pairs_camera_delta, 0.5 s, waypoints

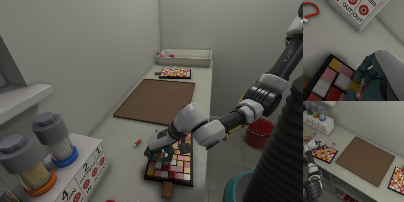R 29 219 591, 6 85 52, -98 -4 19, 8, tips 18 30 107, 18 62 108, 7 45 63, -11 43 56, -22 42 51. Base. Camera 526, -7 -84 -53

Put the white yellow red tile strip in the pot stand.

position x=+0 y=+7 z=+5 rotation rx=+0.0 ry=+0.0 rz=+0.1 grip=-2 thumb thumb_x=+0 thumb_y=+0 thumb_z=+0 index index_x=+1 index_y=+0 index_z=+0 middle middle_x=+0 middle_y=+0 middle_z=+0 ring ring_x=+0 ring_y=+0 ring_z=+0 little little_x=+0 little_y=+0 little_z=+0 | base forward=+0 left=+0 turn_left=+0.0
